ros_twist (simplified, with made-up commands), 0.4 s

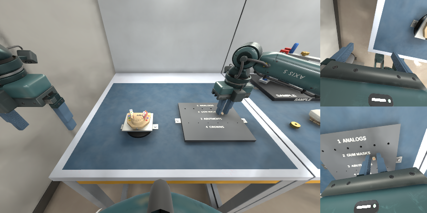R 467 -242 28, 0 0 -100, 12 -99 0, 18. L 311 277 124, 0 0 -100, 0 -100 0, 110. Base. Head 0 40. Camera 114 0 345, 77 0 -64, 0 -100 0

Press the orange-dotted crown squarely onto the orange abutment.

right_twist: {linear: {x: 0.000, y: 0.000, z: -0.005}, angular: {x: 0.00, y: 0.00, z: 0.00}}
right_gripper: {position: 0.000}
left_twist: {linear: {x: 0.000, y: 0.000, z: 0.000}, angular: {x: 0.00, y: 0.00, z: 0.00}}
left_gripper: {position: 0.110}
cmd_vel: {linear: {x: 0.000, y: 0.000}, angular: {z: 0.000}}
head: {pan: 0.00, tilt: 0.00}
